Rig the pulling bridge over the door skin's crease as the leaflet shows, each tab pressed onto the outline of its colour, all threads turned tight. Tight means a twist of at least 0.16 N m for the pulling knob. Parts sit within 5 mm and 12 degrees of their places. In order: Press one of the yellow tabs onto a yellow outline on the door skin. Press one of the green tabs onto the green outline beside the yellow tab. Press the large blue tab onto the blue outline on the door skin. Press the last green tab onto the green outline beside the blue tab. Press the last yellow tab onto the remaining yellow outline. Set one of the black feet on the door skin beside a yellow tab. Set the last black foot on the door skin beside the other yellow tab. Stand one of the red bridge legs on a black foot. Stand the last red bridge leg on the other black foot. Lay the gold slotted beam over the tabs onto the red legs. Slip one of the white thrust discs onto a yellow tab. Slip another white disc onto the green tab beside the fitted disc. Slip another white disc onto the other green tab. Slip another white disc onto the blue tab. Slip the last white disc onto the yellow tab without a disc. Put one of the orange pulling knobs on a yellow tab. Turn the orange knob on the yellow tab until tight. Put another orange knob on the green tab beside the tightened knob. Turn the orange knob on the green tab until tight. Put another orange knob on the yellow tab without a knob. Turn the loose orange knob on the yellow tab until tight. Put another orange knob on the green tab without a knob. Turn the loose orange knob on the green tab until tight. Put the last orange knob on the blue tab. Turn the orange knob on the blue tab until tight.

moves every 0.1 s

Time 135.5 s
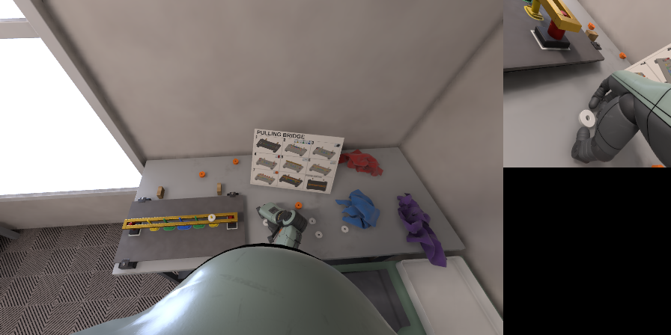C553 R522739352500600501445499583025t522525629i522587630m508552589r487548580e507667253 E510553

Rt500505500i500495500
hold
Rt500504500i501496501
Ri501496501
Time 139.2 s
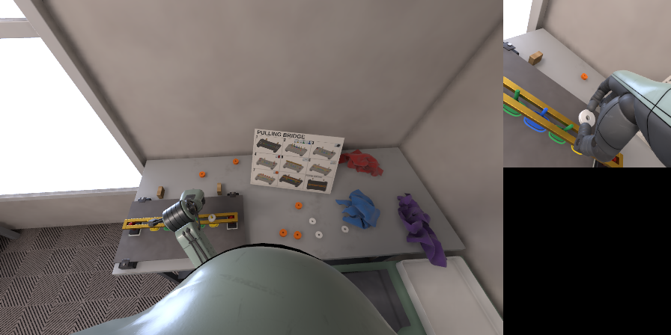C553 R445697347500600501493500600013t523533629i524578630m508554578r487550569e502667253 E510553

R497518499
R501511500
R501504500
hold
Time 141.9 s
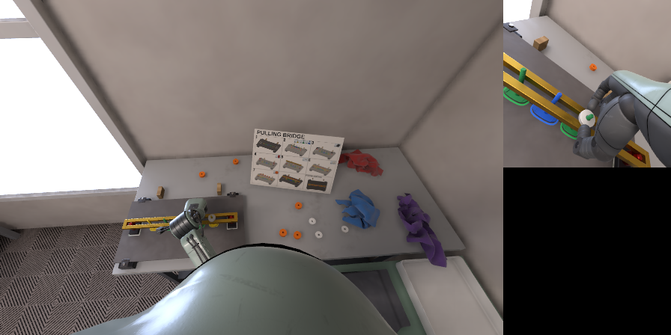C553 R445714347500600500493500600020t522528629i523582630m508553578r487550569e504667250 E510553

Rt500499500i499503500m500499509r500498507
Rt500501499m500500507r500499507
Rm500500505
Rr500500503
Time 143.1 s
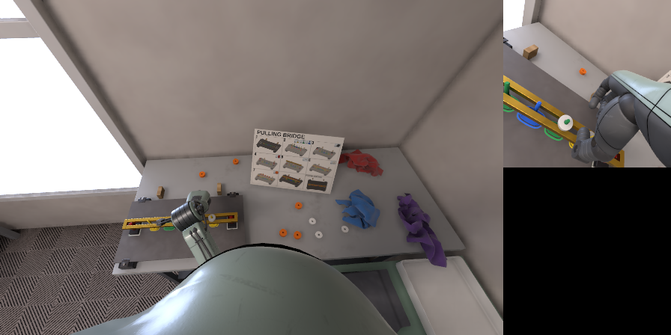C553 R450701348500600499495501600025t522525628i522587630m508552589r487548579e504667251 E510553

R549497511498503500500
R557504512499504500500
R560508511499505499500
R559510510499505499500
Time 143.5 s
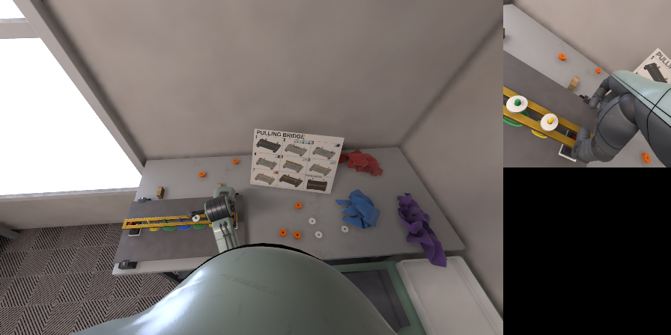C553 R477702353499600496502504600025t522525629i522587630m508552589r487548579e506667246 E510553

R558512509500505499500
R559514508500505499500
R560515506500505499500
R560515505500505499500
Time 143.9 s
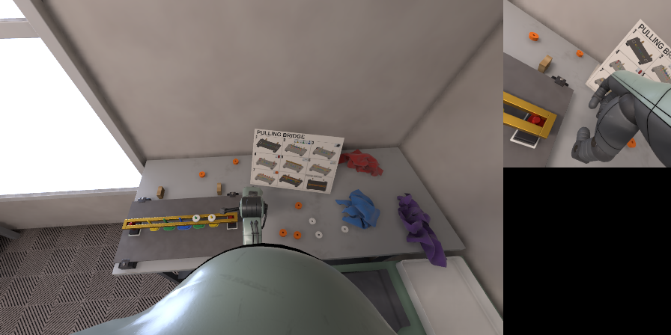C553 R504708356498600496509504600025t522525629i522587630m508552589r487548579e506667244 E510553

R559515503501506499500
R559516502501506498500
R559517500501505498500
R559516499501506498500
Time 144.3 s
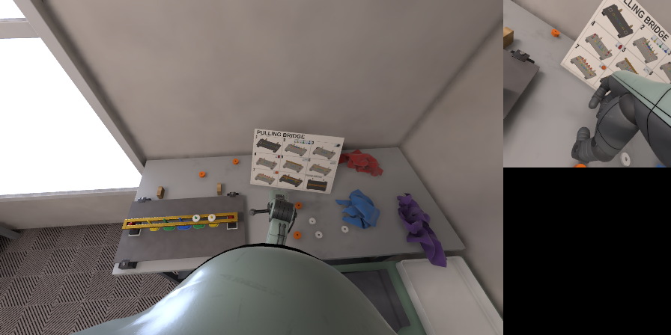C553 R531715357498600497517503599025t522525629i522587630m508552589r487548579e505667246 E510553

R559516498501506498500
R560516497501506499500
R559517496501506499500
R558516495501506498500
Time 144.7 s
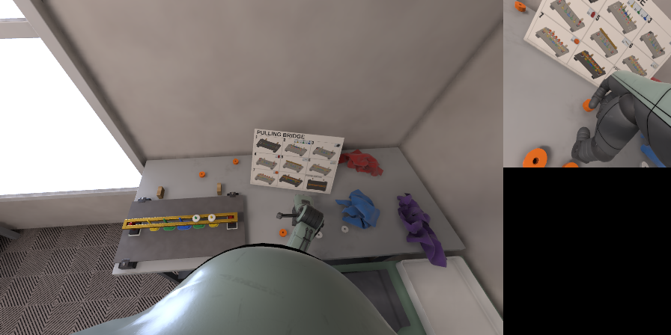C553 R557722355498600499526502597025t522525629i522587630m508552589r487548579e508667252 E510553

R554515494501506498500
R547513495501505498500
R534509497500504498500
R521506498
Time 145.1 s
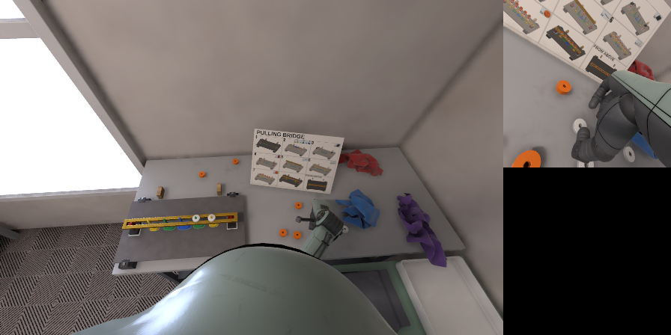C553 R575727353499600500532500595025t522525629i522587630m508552589r487548579e513667258 E510553

R510503499500501499500
hold
hold
R499507501
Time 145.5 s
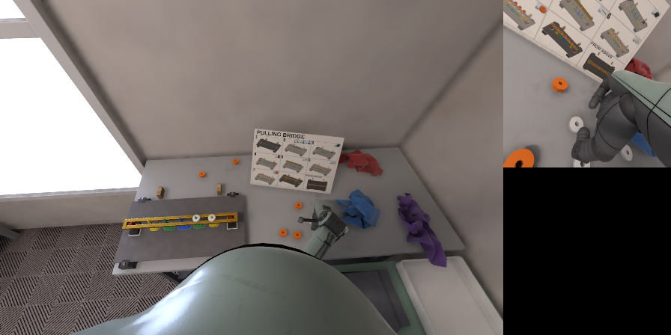C553 R577728353500600500532500595025t522525629i522587630m508552589r487548579e515667258 E510553

R500515501500500499500
R500520501
R500520501
R500517500
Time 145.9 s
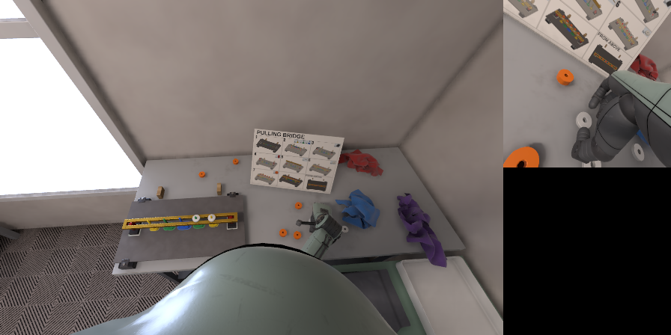C553 R577736353500600500532500595025t522525629i522587630m508552589r487548579e515666259 E510553

R500512500
R500506500
hold
hold
Rt500502500i500499500
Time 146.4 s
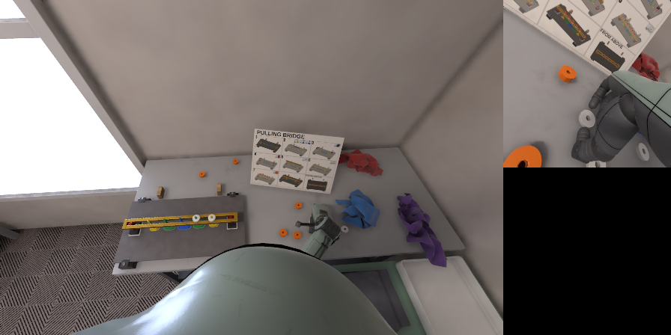C553 R577739353501600500532500595025t522525629i522587630m508552589r487548579e515666259 E510553

Rt500505500i500495500
hold
Rt500504500i500496501
Ri500496501
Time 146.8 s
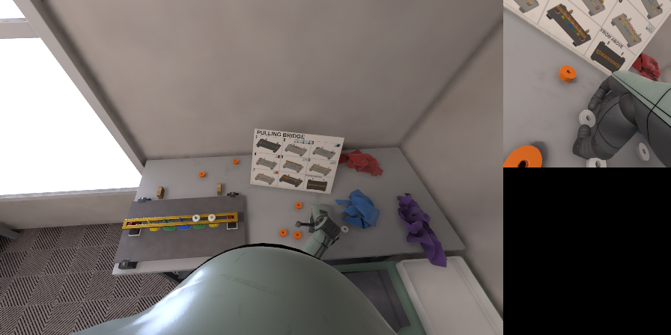C553 R577739353501600500532500595018t522530629i523582630m508552589r487548579e515666259 E510553

Ri501496501
Rt500502500i501495500
Rt500503500i501495500
Rt500500499i500499500
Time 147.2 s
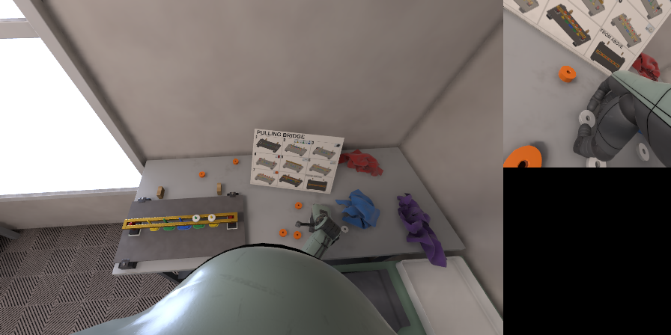C553 R577739353501600500532500595015t522532629i524578630m508552589r487548579e515666259 E510553

Rt500502499i500498499m500500497r500500497
Rm500500496r500500496
Rt500504499i500497499
Ri500496499m500500496r500500497
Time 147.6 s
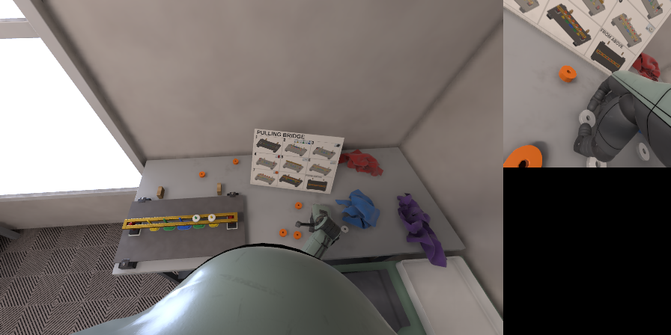C553 R577739353501600500532500595014t522533628i523579630m508552585r487548575e515666259 E510553

Rm500500496r500500497
Rm500500496r500500497
R500500500m500500496r500501497
R500495500
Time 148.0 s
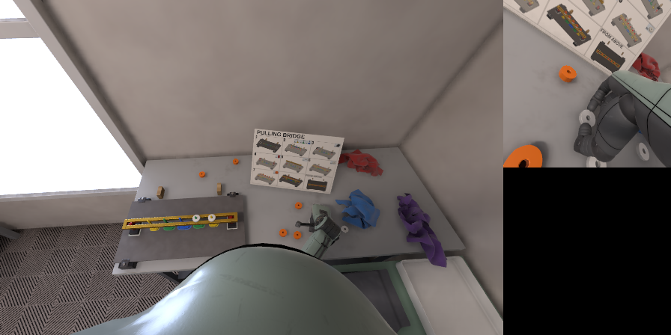C553 R577738353501600500532500595013t522533628i523579630m508552580r487549572e515666259 E510553

R500489500t500501499m500501497r500501498
R500484501i500498500m500501500r500501499
R499480501m500500501r500501501
R492474500m500500503r500500502
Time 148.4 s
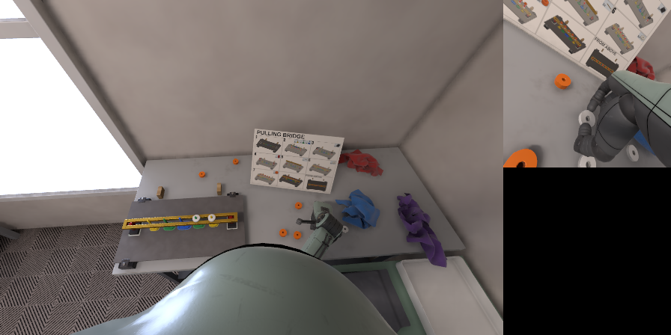C553 R577732353501600500532500595014t522533628i523578631m508553579r487550571e514667258 E510553

R483469500499498500500
R468469501498497501500i500497499
R454471502498496501500
R446475501498495501500i501496498m500500499r500500499
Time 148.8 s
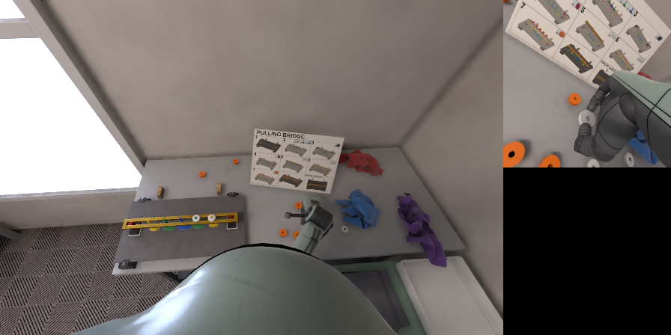C553 R560717353501600498528502596014t522533628i523578631m508553581r487550572e509667254 E510553

R444479501498494501500t500502499m500500498r500501498
R443482501498494501500m500500497
R442483500498494501500r500501498
R441484500498494502500
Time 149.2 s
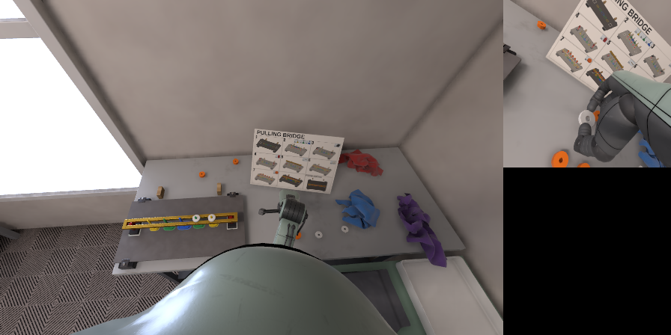C553 R534708354501600495519504598014t522533629i524578630m508553579r487551570e505667247 E510553

R441486500498494502500
R441487499499494501500
R440487498499494501500
R440487498499495501500
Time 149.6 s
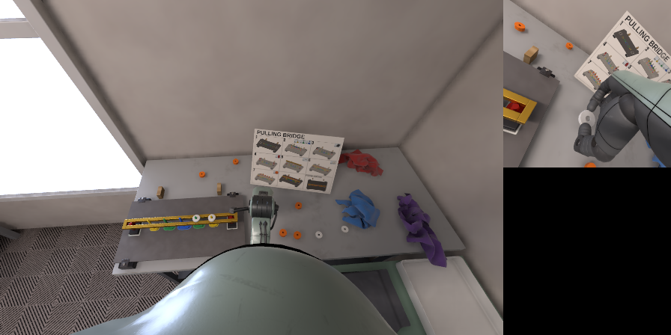C553 R508702353502600494511506599014t522533629i524578630m508553578r487551570e505667244 E510553

R441488498499495502500
R440489498500494502500
R440490497500494501500
R440490496500494501500
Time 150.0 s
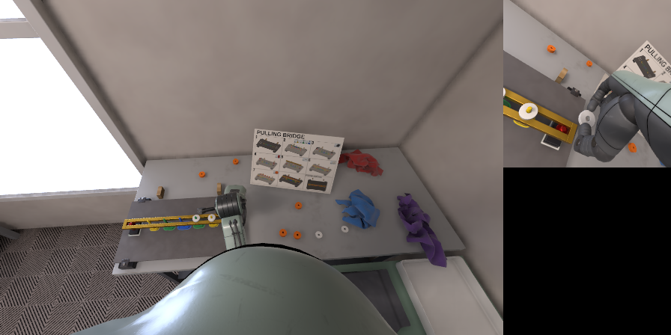C553 R482697352502600494503506600014t522533629i524578630m508553578r487551570e506667246 E510553

R440490496500494501500
R439491495501494502500
R439493494501494502500
R440493495501494501500
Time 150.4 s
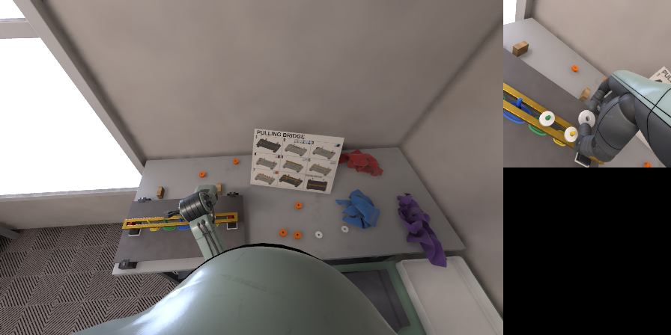C553 R455693349502600496495504600014t522533629i524578630m508553578r487551570e503667253 E510553

R440494495501495501500
R439496494501495501500
R439497493501494501500
R442501493501494502500
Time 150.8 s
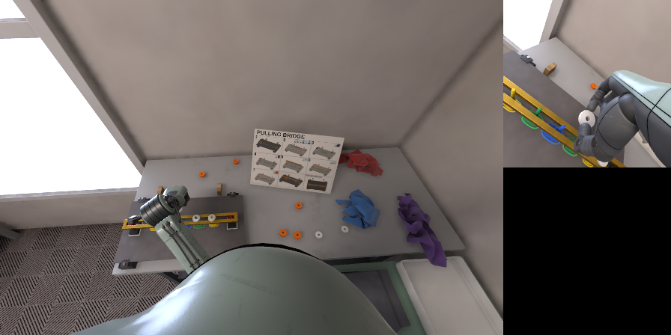C553 R428692347502600498486502599014t522533629i524578630m508553578r487551570e494666261 E510553

R446506494501495502500
R458513495501496501500
R472519497501497501500
R486520499
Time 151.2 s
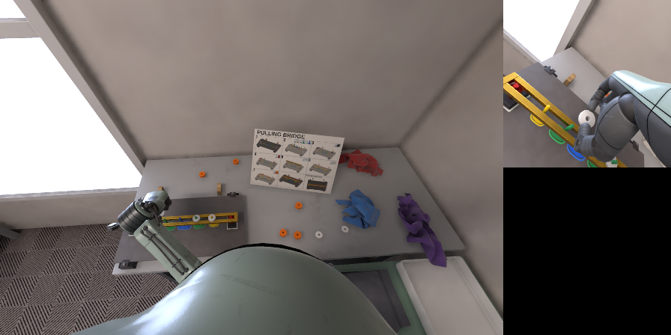C553 R412698345502600500481501598014t522533629i524578630m508553578r487551570e486664264 E510553

R496518499
R501511500
hold
hold
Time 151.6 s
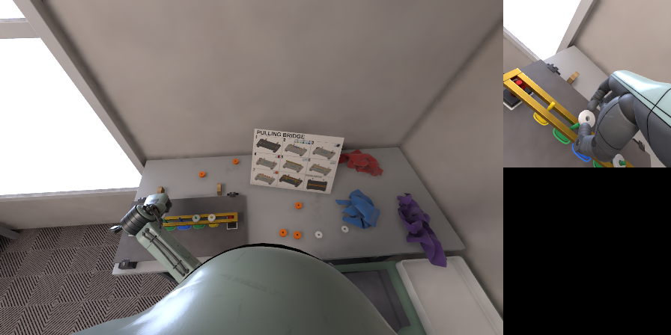C553 R412702345501600500481500598014t522533629i524578630m508553578r487551570e486664264 E510553

hold
R500506499498500502500
R501512499496500503500
R502513499
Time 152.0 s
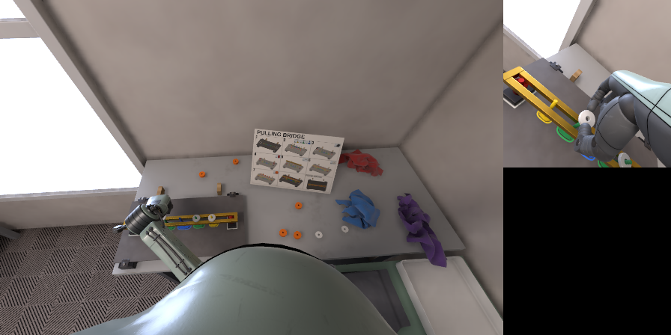C553 R412705345498600496481503598014t522533629i524578630m508553578r487551570e487665264 E510553

R501511500
R500509500
R500508500
R500510500
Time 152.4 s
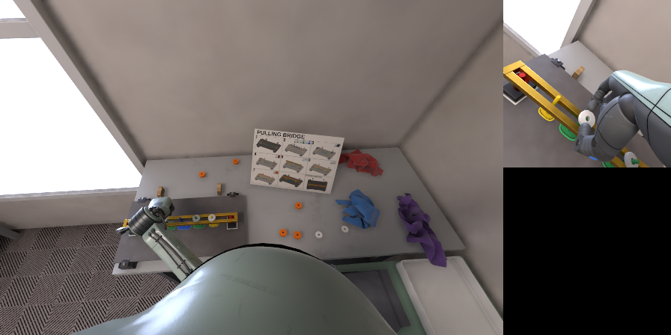C553 R412709345498600496481503598014t522533629i524578630m508553578r487551570e488665263 E510553

R500511500
R500509500
R500507500
R500504500
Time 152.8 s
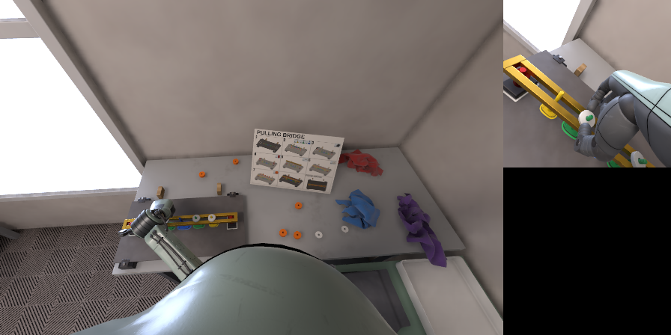C553 R412713345498600496481503598013t522533629i524578630m508553578r487551570e488665263 E510553

hold
hold
Rt500501499i500498500
R500500500t500500501i500499500
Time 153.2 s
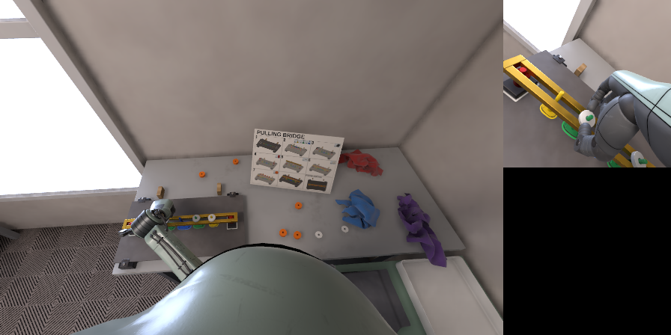C553 R412713345498600496481503598014t522533629i523578630m508553578r487551570e488665263 E510553

Rt500499500i500501500
hold
R500500500t500498500i500502500
R500498500t500498500
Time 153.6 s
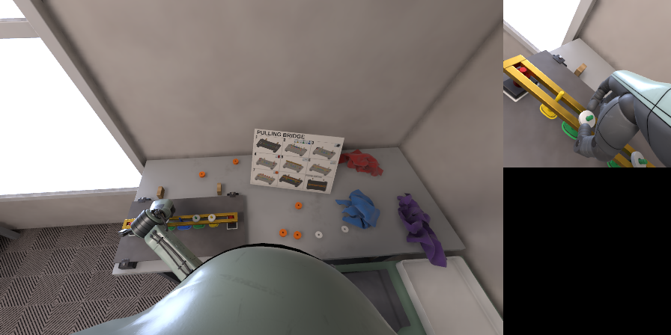C553 R412713345498600496481503598015t522532629i523580630m508553578r487551570e488665263 E510553

R500490500t500495500i499505500m500500501r500500501
R501481500t500499500i500502500m500499505r500498505
R504474500499500500500t500497500i499504500m500500507r500498507
R509470501t500497500i499504500m500500507r500498507
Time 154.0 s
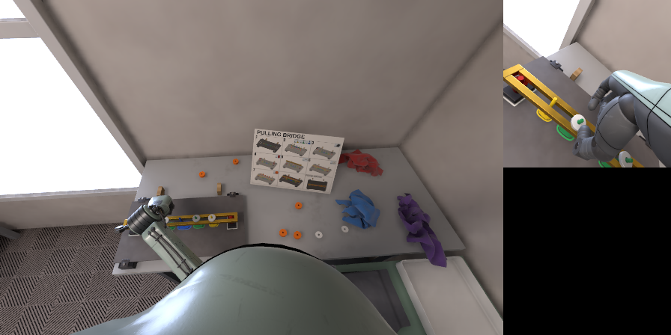C553 R413704345498600496481504598021t522528629i523584630m508553584r487549575e488665263 E510553

R522475503499499500500m500500506r500499505
R537484503498498500500
R550492504497499500500t500499500i500501500r500500502
R558498504497499500500m500500501
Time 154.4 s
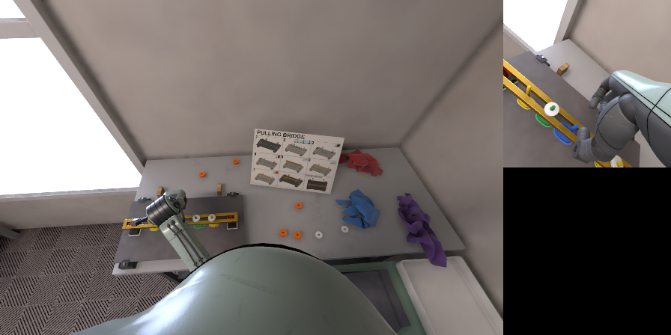C553 R428698346498600493480506598025t522525629i522587630m508552589r487548579e495666260 E510553

R560502504497498500500
R559505504
R559507504498499499500
R559508503498499499500
